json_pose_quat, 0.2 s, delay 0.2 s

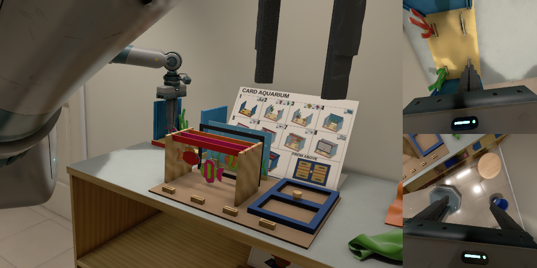R 419 -384 384, 0 -1 -100, 0 -100 1, 128. L 530 559 87, 0 0 -100, -83 -56 0, 2. Base. Camera 174 -728 423, 34 90 -26, 94 -34 5
{"right": {"position": [0.419, -0.384, 0.384], "rotation": [0.004, 1.000, 0.000, -0.001], "gripper": 0.128}, "left": {"position": [0.530, 0.559, 0.087], "rotation": [0.001, -0.882, 0.471, 0.001], "gripper": 0.002}, "base": [0.000, 0.000, 0.000]}

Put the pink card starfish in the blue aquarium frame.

{"right": {"rotation": [0.003, 1.000, 0.000, -0.001]}, "left": {"position": [0.530, 0.560, 0.074], "gripper": 0.000}}
